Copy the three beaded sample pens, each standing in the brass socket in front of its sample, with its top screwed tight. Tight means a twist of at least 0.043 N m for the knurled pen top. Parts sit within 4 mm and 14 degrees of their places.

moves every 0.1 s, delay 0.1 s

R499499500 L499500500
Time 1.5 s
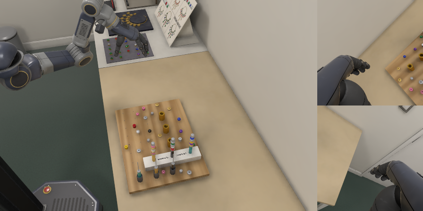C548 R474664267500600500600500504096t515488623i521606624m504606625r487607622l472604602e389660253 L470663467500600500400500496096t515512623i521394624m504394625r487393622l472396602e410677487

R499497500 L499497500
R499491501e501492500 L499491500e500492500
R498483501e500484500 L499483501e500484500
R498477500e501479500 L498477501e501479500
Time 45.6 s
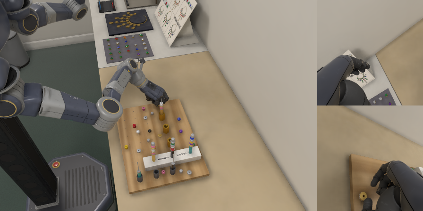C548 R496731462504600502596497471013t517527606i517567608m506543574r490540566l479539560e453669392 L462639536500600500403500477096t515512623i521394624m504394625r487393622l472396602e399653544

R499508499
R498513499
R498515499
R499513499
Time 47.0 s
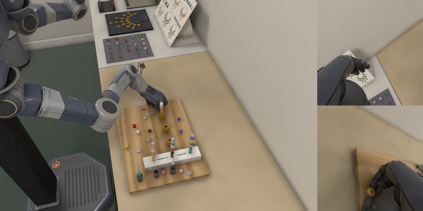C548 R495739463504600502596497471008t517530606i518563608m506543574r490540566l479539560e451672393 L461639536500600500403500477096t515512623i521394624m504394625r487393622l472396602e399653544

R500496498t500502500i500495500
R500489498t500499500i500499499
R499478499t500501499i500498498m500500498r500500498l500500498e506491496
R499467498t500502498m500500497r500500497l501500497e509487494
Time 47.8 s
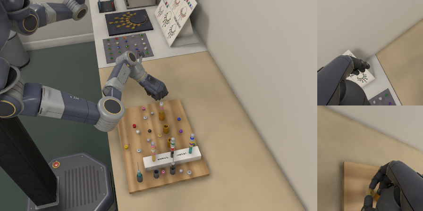C548 R496718460504600503596497471005t518532606i518560608m506543571r490540563l479539557e457665388 L462639536500600500403500477096t515512623i521394624m504394625r487393622l472396602e399653544

R508459464m500500497r500500497l500500498e507486468
R508472465e504489470
R506487474m500500497r500501498l500501498
R503497485t500502499m500501498
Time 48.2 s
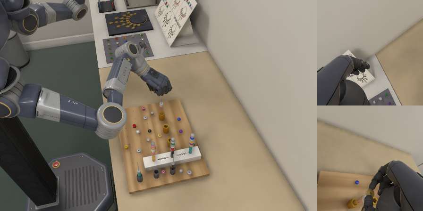C548 R500699446504600503596497471004t518532607i518560608m506543567r490540559l479540554e460658375 L462639536500600500403500477096t515512623i521394624m504394625r487393622l472396602e399653544

R501501494t500501499i501496498m500501499r500502499l500501500
R500500498m500501501r500501501
Rm500500502l500500501
Rl501499501
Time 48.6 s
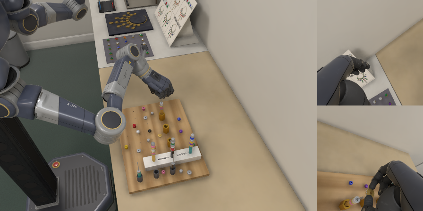C548 R501699442504600502596497471005t518532606i518560609m506544566r490542559l478541553e460659371 L462639536500600500403500477096t515512623i521394624m504394625r487393622l472396602e399653544

R499500499
R498505499
R498510500
R499511500
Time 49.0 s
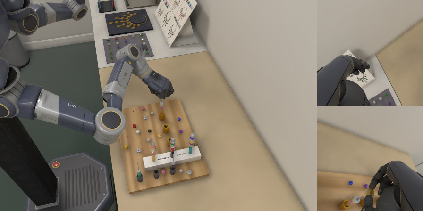C548 R501700442504600502596497471005t518532606i518560609m506544567r490542560l479540554e459659371 L462639536500600500403500477096t515512623i521394624m504394625r487393622l472396602e399653544

R499511500
R499509499
R499508499
R499510498
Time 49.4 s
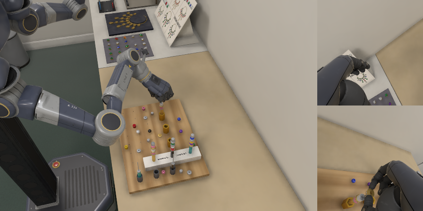C548 R501705443504600502596497471005t518532606i518560609m506544567r490542560l479540554e458662372 L462639536500600500403500477096t515512623i521394624m504394625r487393622l472396602e399653544

R499513499
R499512499
R499509499
Re500499499
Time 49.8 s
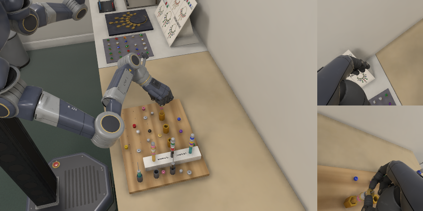C548 R501710442504600502596497471005t518532606i518560609m506544567r490542560l479540554e457665371 L462639536500600500403500477096t515512623i521394624m504394625r487393622l472396602e399653544

hold
R499499499
R499500499
Ri500497498m500500501r500500501
Rt500501500i500499500r500500501
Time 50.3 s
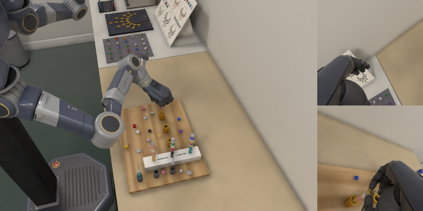C548 R501711442504600502596497471005t518532606i518560609m506544567r490542560l479540554e457664371 L462639536500600500403500477096t515512623i521394624m504394625r487393622l472396602e399653544

Rt500499500i500501500m500500499r500500499
Rt500497500i500502500m500500499r500500499
Rt500496501i500503499
Rt500495501i500504500
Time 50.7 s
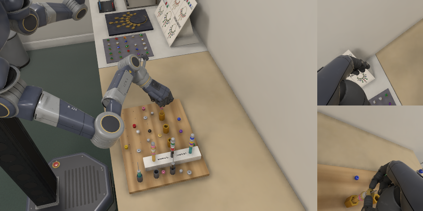C548 R501711442504600502596497471007t518531607i518561609m506544567r490542559l479540554e457664371 L462639536500600500403500477096t515512623i521394624m504394625r487393622l472396602e399653544

Rt499497500i499505500m500500504r500500502l500500502
Ri499504500m500500505r500499505l500500503
Rm500500506
Rm500500504r500498503l500500503
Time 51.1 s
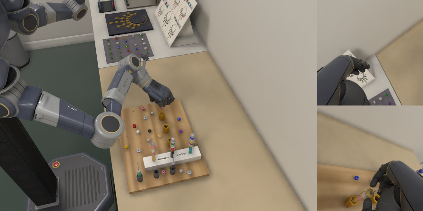C548 R501711442504600502596497471014t517527607i517567608m506544570r490541561l479540556e457664371 L462639536500600500403500477096t515512623i521394624m504394625r487393622l472396602e399653544

R499498499r500500502
R499494499
R498488497m500500501l500499501
R495482486501502500500
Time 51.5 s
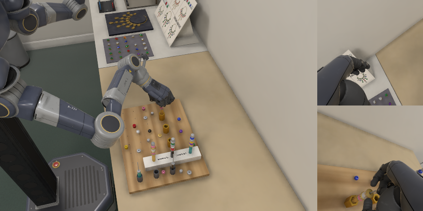C548 R501710442504600502596497471014t517526607i517568608m506544573r491540565l479540558e457664371 L462639536500600500403500477096t515512623i521394624m504394625r487393622l472396602e399653544

R492479473502505500500
R487481457502508499500e493500466
R482486443502511499500e486503456
R481490437503512499500e479506452
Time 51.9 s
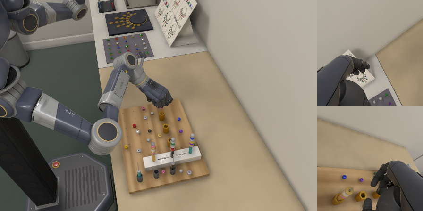C548 R498702431505600504593497464014t517526607i517568608m506543574r491541566l478539559e456663362 L462639536500600500403500477096t515512623i521394624m504394625r487393622l472396602e399653544

R480493437503512499500e473508453
R480494437502513499500e467510454
R480495436502513499500e462507456
R480496436502513499500e457505458
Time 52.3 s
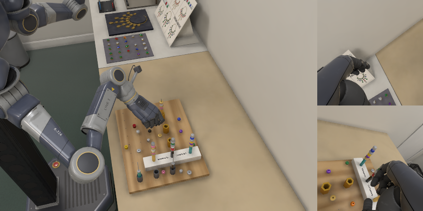C548 R490698403509599508585497447014t517526607i517568608m506543574r491541566l478539559e444667340 L462639536500600500403500477096t515512623i521394624m504394625r487393622l472396602e399653544

R480498438501512499500e452505462
R482508444501511499500e448506468
R484520452501510499500e448507476
R489532467501507500500e457509486
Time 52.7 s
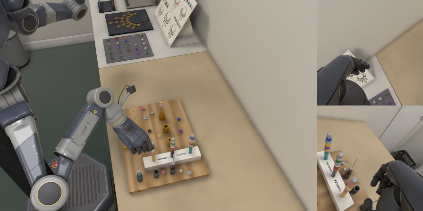C548 R482699376512599509574497432014t517526607i517568608m506543574r491541566l478539559e422669322 L462639536500600500403500477096t515512623i521394624m504394625r487393622l472396602e399653544

R494538481500504500500e470510495
R497532492e483508500
R498520498e493505501
R499509500
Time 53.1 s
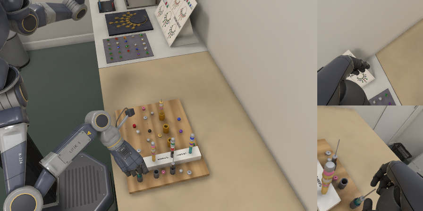C548 R479714366513599509569497427014t517526607i517568608m506543574r491541566l478539559e407674318 L462639536500600500403500477096t515512623i521394624m504394625r487393622l472396602e399653544

hold
R499500500
hold
hold
hold
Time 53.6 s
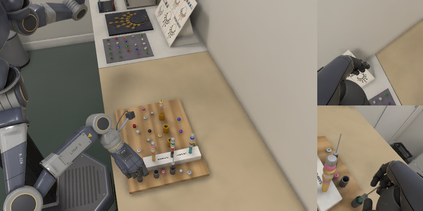C548 R479716366513599509569497427014t517526607i517568608m506543574r491541566l478539559e407674318 L462639536500600500403500477096t515512623i521394624m504394625r487393622l472396602e399653544

R499507500
R499515501
R499517501
R499514500
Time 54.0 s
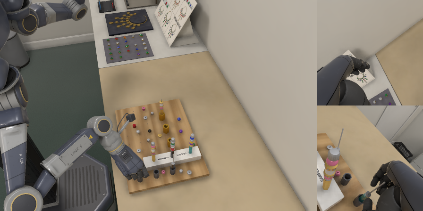C548 R479720367513599509569497427014t517526607i517568608m506543574r491541566l478539559e406675319 L462639536500600500403500477096t515512623i521394624m504394625r487393622l472396602e399653544

R499508500
hold
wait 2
Rt501505500i501494500
hold
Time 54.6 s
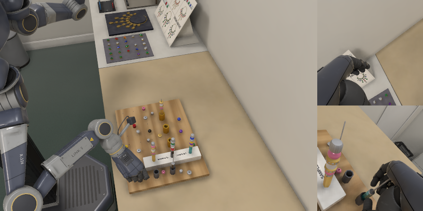C548 R479723367513599509569497427014t517526607i517568608m506543574r491541566l478539559e405676320 L462639536500600500403500477096t515512623i521394624m504394625r487393622l472396602e399653544

hold
Ri501494500
Rt500501500i501494500
Rt500501500i501494500
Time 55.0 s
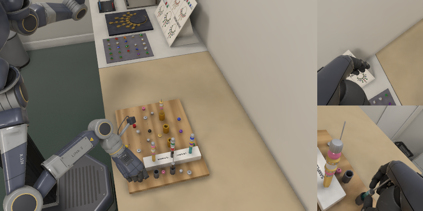C548 R479723367513599509569497427006t518531607i518561608m506543574r491541566l478539559e405676320 L462639536500600500403500477096t515512623i521394624m504394625r487393622l472396602e399653544

Rt500503499i501494499
Rt500502499i500499499
Ri500497498m500500499
Rt500504498i500495497m500500497r499500498l500501498
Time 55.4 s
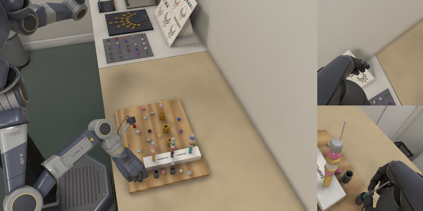C548 R479723367513599509569497427002t518532607i519556609m506543574r491541566l478539559e405676320 L462639536500600500403500477096t515512623i521394624m504394625r487393622l472396602e399653544

Rt501505497i501493496r499500497l501501497
Rm500500497
Rt500506497i501492496m500500497r500500497l501501498
Rm500500497r500500497l501500498
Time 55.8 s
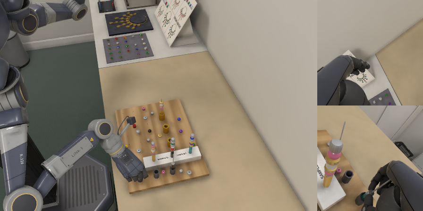C548 R479723367513599509568497427001t518534606i519556608m506544571r490541563l479540557e405676320 L462639536500600500403500477096t515512623i521394624m504394625r487393622l472396602e399653544

R498497500m500500497l500500498
R498493500i502492496m500500497r500500497l500500498
R499484500e505495497
R499473500m500500497r500501497l500501498e508492496
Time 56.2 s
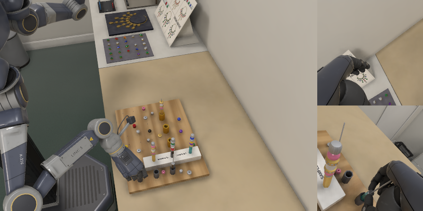C548 R479722367513599509568497427001t518534606i518556609m506544567r490540560l479540554e405676319 L462639536500600500403500477096t515512623i521394624m504394625r487393622l472396602e399653544

R499460500e512490496
R500448500e518488497
R503441504m500501498r500501498l500501498e530485500
R508441511e544479505
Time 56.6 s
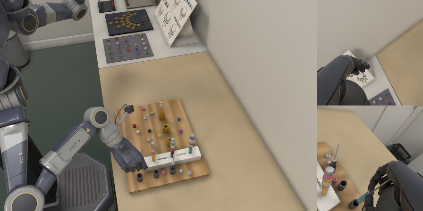C548 R479705367514599509568497427001t518534606i520556609m506544565r490541557l478541552e411671318 L462639536500600500403500477096t515512623i521394624m504394625r487393622l472396602e399653544

R517450522e556463507
R526462533e563445513
R533475542e561439522
R537486548e554443532
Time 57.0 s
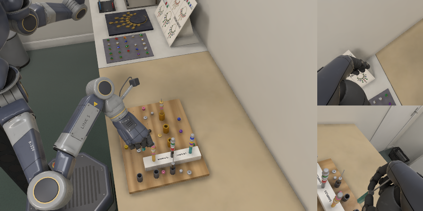C548 R487683376513599509569497427001t518534606i520556609m506545563r490542556l478542551e434655322 L462639536500600500403500477096t515512623i521394624m504394625r487393622l472396602e399653544

R537498548e544454538
R535510545e535478543
R529526537e524505538
R521542526501500499500e514520529
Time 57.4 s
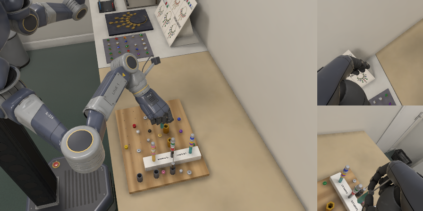C548 R505683400513599508568497427001t518534606i520556609m506545563r490542556l478542551e456637343 L462639536500600500403500477096t515512623i521394624m504394625r487393622l472396602e399653544

R512551514e506525519
R504552504e500527510
R500543500e497523504
R498530498t501505498i501492495r500501500e498514503
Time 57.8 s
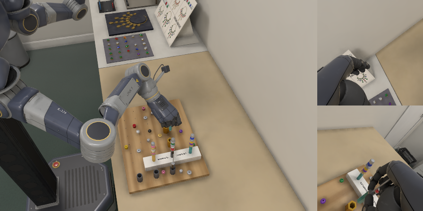C548 R510704406513599509568497427001t518534606i520556609m506545563r490542556l478542551e457647348 L462639536500600500403500477096t515512623i521394624m504394625r487393622l472396602e399653544

R498516498e499508502
R499505499
R499501499
hold
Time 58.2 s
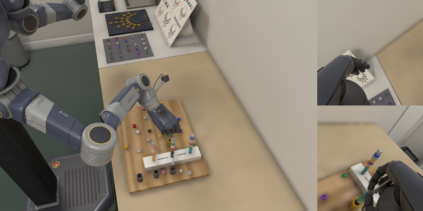C548 R510710406514599509568497427001t518534606i520556609m506545563r490543556l478542551e457649349 L462639536500600500403500477096t515512623i521394624m504394625r487393622l472396602e399653544

hold
hold
R499505497
R499511496
R499514497
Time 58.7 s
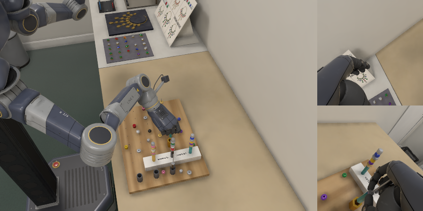C548 R509712406514599509568497427001t518534606i520556609m506545563r490543556l478542551e457650348 L462639536500600500403500477096t515512623i521394624m504394625r487393622l472396602e399653544

R499514498
R499516500
R499517502
R499515502
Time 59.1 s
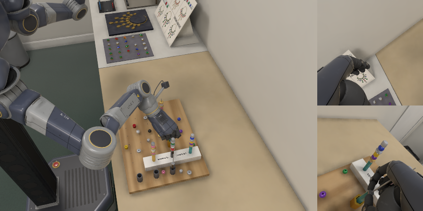C548 R510718405514599509568497427001t518534606i520556608m506545563r490543556l478542551e456654349 L462639536500600500403500477096t515512623i521394624m504394625r487393622l472396602e399653544

R499510501e501502505
R499505501
hold
R498500500
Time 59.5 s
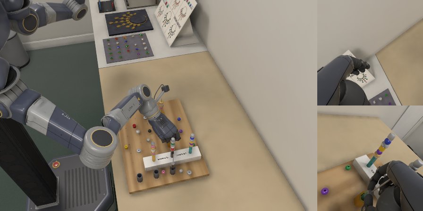C548 R510723406514599509568497427001t518534606i520556608m506545563r490543556l478542551e456655350 L462639536500600500403500477096t515512623i521394624m504394625r487393622l472396602e399653544

hold
Rt500504498i500494496
Rt500501499i500498499
Rt500499500i500501500
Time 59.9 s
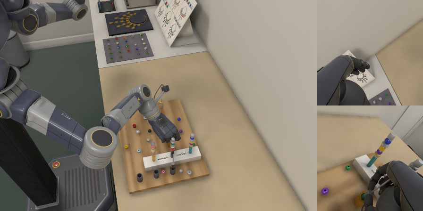C548 R510723406514599509568497427002t518534607i520556608m506545563r490543556l478542551e455655350 L462639536500600500403500477096t515512623i521394624m504394625r487393622l472396602e399653544

Rt500497500i500502500
Rt500496501i500503500
Rt500495501i500504500
Rt499491501i499513499m500499505r500500503l501498504
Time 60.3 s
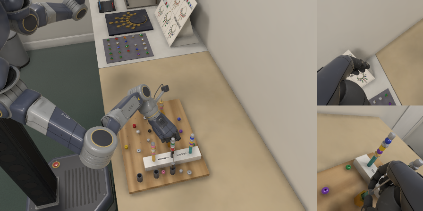C548 R509724406514599509568497427006t518531607i520559609m506545563r490543556l478542551e455656350 L462639536500600500403500477096t515512623i521394624m504394625r487393622l472396602e399653544

Rt499494500i498511499m500498507r500499504l500499503
Rt499497499i498507499m500498508r500498507l501498506
Rm500500506r500499504
R499498499i499499500m500501504r499501504l500499502
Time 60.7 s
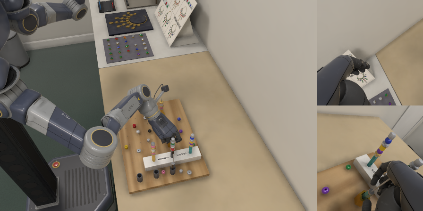C548 R509724406514599509568497427018t518524607i518570608m506543570r490542560l478540554e455656350 L462639536500600500403500477096t515512623i521394624m504394625r487393622l472396602e399653544

R499495499r500500502l500500502
R499489499r500500502
R499480500m500500501
R500470500499500500500r500499501l500500502
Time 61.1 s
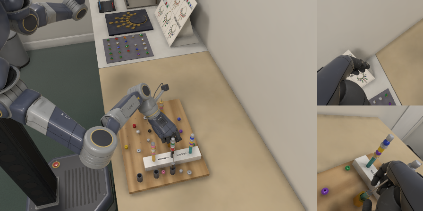C548 R509721406514599509568497427017t517524606i517569608m506544573r490541564l478539558e456655350 L462639536500600500403500477096t515512623i521394624m504394625r487393622l472396602e399653544

R504458499498497501500r500499501e506476497
R508451499497493503500e507469497
R515455499495489505500r500500501l501500500e506469499
R520465498493485507500
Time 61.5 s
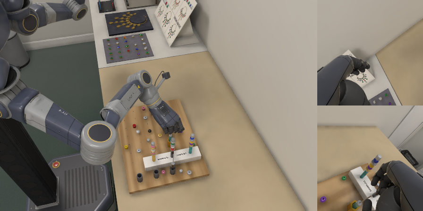C548 R512701406510599506574496432017t517524606i517569608m506544574r490540565l478539560e458642348 L462639536500600500403500477096t515512623i521394624m504394625r487393622l472396602e399653544

R517476499493487506500
R511486500495491503500
R505494499498495501500
hold
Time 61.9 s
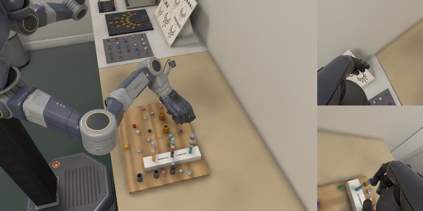C548 R519692406503600498584497446017t517524606i517569608m506544574r490541566l479539559e460636350 L462639536500600500403500477096t515512623i521394624m504394625r487393622l472396602e399653544

hold
hold
hold
hold
R499500500
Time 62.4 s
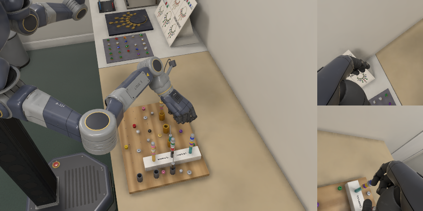C548 R519692405503600498585497447017t517524606i517569608m506544574r490541566l479539559e459636350 L462639536500600500403500477096t515512623i521394624m504394625r487393622l472396602e399653544

hold
R499500499
R499500499
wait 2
Rt500499501i500501502
Rt500494509i498508511
Rt502481517i498522517
Rt499471516i499529514
Rt498470508i500523506
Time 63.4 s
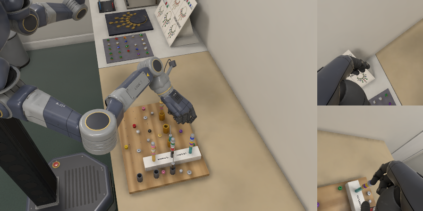C548 R519693405503600498585497447028t518518616i515579619m506544574r490541566l479539559e459636350 L462639536500600500403500477096t515512623i521394624m504394625r487393622l472396602e399653544

Rt498482501i501514499
Rt498491498i500506498
hold
hold
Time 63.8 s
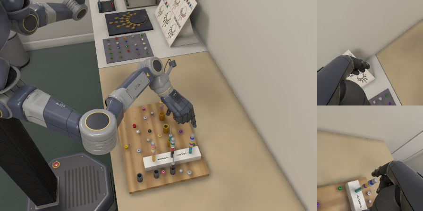C548 R519693405503600498585497447069t516489624i515603625m506544574r490541566l479539559e459636350 L462639536500600500403500477096t515512623i521394624m504394625r487393622l472396602e399653544

hold
R501501499500499502500t500506502i500498501
R504503499500497504500t500516502i500489501
R505504500500496503500t500516501i500488500
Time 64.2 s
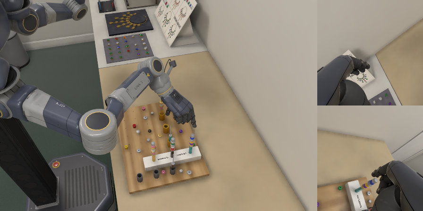C548 R519693405501600498585498447069t515489623i515602625m506544574r490541566l479539559e460637350 L462639536500600500403500477096t515512623i521394624m504394625r487393622l472396602e399653544

R504504500499496502500i500490500
R506505500497495502500t500508499i500491499
R508507500496494502500t500513500i500488500
R510510500495492502500t500514500i500489500
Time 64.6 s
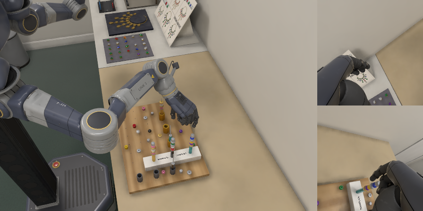C548 R522696406497600495589501454043t515507624i515586625m506544574r490541566l479539559e460637352 L462639536500600500403500477096t515512623i521394624m504394625r487393622l472396602e399653544

R512511500495490502500t500512500i500488500
R512512501495490502500t500509500i500488500
R511514500494491501500t500508500i500488500e504502512
R510517500495492501500t500509500i500495500e503503511
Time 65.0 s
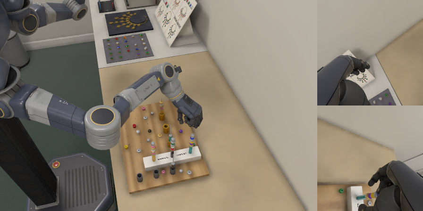C548 R527700406495599487594501466023t515520624i515573626m506544574r490541566l479539559e461639355 L462639536500600500403500477096t515512623i521394624m504394625r487393622l472396602e399653544

R509519500496493501500t500500499i500497500
R508522500496493501500t500504499i500493498m500500499r500500499l500500499
R507522500496494500500t500499500i500499500m499500500r500499500l500499500
R505520500498496500500t500505500i500496499m500500499r500500499
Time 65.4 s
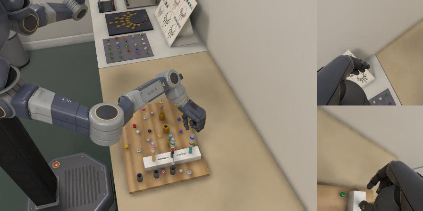C548 R532709406494598479597501477014t515525624i515566625m506543574r490541566l479539559e462641360 L462639536500600500403500477096t515512623i521394624m504394625r487393622l472396602e399653544

R502518500499498500500t501508499i501494499m500500497r500500497l500500498
R500517499t500502500i500501500m500500501r500500501l500501500
R499517499t500501500i500499500m500500501r500500501
R499515499t499497501i499505501m500500502l500500502e500506506
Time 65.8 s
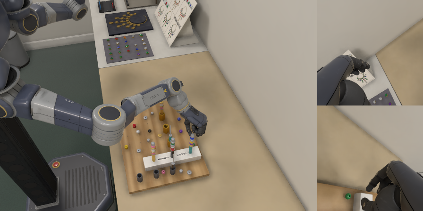C548 R534718406495597476598500481005t516532623i516560624m506543572r490540564l479539558e462646363 L462639536500600500403500477096t515512623i521394624m504394625r487393622l472396602e399653544

R499513499e500504505
R499509500
R499506500
R499505499
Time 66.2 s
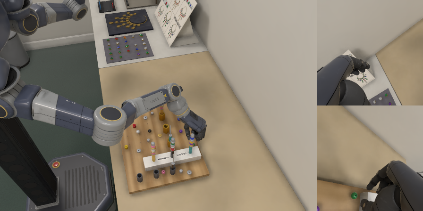C548 R534724406495597476598500481010t515529624i515565625m506543574r490540566l478539560e462649364 L462639536500600500403500477096t515512623i521394624m504394625r487393622l472396602e399653544

R498505499
hold
R499500499
hold
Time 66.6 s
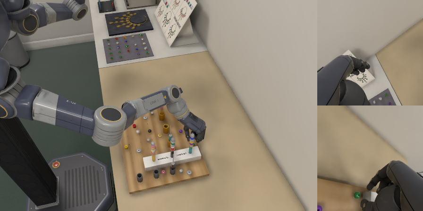C548 R534726406495597476598500481010t515529624i515565625m506543574r490540566l478539560e462650365 L462639536500600500403500477096t515512623i521394624m504394625r487393622l472396602e399653544

hold
hold
hold
R499498500
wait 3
R499504499500499500500
